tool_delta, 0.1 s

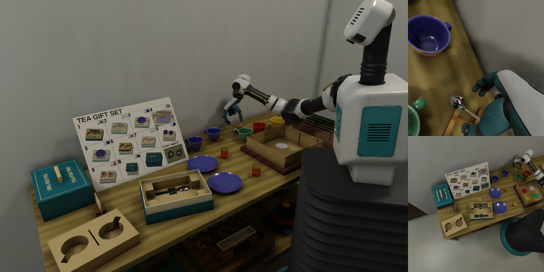R 155 607 1451, 30 94 -12, -87 33 37, 58, tips 15 12 125, 24 86 126, 6 85 125, -10 41 65, -21 39 59. Base. Camera 673, -1 43 90, 100 3 0

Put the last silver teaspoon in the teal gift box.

R504502502503500498480t500510500i500488500m500488500r500500500l501500499 B500500500
